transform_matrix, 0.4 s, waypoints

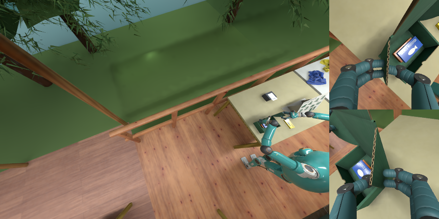R 580 -137 153, 40 63 -67, 74 -65 -18, 0, tips 0 -11 130, 12 6 131, -12 6 130. L 580 142 179, 22 -36 -91, -70 -70 11, 0, tips 0 10 129, 12 -6 131, -12 -6 130. Base. Camera 570 1366 1616, 38 -6 -92, -31 -95 -7
right matrix: 0.548 0.737 0.395 0.580 0.419 -0.651 0.633 -0.137 0.724 -0.182 -0.666 0.153; gripper: 0.000; thumb: 0.000 -0.011 0.130; index: 0.012 0.006 0.131; middle: -0.012 0.006 0.130
left matrix: 0.675 -0.705 0.217 0.580 -0.614 -0.700 -0.364 0.142 0.408 0.113 -0.906 0.179; gripper: 0.000; thumb: 0.000 0.010 0.129; index: 0.012 -0.006 0.131; middle: -0.012 -0.006 0.130
base: 0.000 0.000 0.000

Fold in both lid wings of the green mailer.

right matrix: 0.603 0.627 0.492 0.572 0.284 -0.746 0.602 -0.124 0.745 -0.224 -0.629 0.147; gripper: 0.001; thumb: 0.000 0.002 0.122; index: 0.012 -0.005 0.125; middle: -0.012 -0.005 0.124
left matrix: 0.769 -0.586 0.256 0.571 -0.473 -0.791 -0.389 0.131 0.430 0.178 -0.885 0.177; thumb: 0.000 -0.002 0.122; index: 0.012 0.006 0.124; middle: -0.012 0.005 0.124
